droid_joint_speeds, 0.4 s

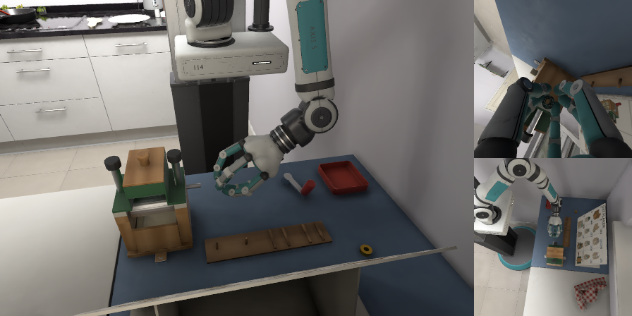R joints -22 46 115 -57 61 89, 484 -30 99, 1 -79 -62, 94 -20 26, 23, tips 0 -18 145, 15 -5 144, 10 14 144, -9 21 146, -20 -11 146. Torso joints 719. Base. Camera 967 -90 534, -79 15 -60, 19 98 -1

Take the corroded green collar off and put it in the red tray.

[-0.12, -0.47, 0.35, 0.32, -0.74, 0.29, 0.87, 0.000, 0.000, 0.000, 0.000, 0.000, 0.000, 0.000, 0.000, 0.000, 0.000, 0.000, 0.000, 0.000, 0.000, 0.000, 0.000, 0.000, 0.000, 0.000]
